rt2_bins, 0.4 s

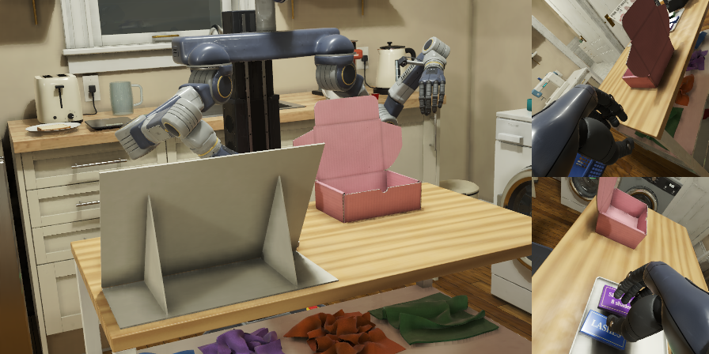R 463 -317 100, -20 5 -98, 20 98 0, 26, tips 15 26 124, 21 67 125, 4 67 125, -13 68 122, -28 70 109. L 260 415 205, 18 -18 -97, -68 69 -26, 26, tips 15 -27 124, 21 -68 125, 4 -67 125, -12 -67 121, -28 -70 109. Base. Camera 1841 -876 494, -88 41 -23, 43 90 -5

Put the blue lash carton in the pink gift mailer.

0 127 128 128 128 128 128 186 128 128 128 128 128 128 128 128 128 128 128 128 128 128 128 127 128 128 128 128 128 188 128 128 128 128 128 128 128 128 128 128 128 128 128 128 128 142 97 133
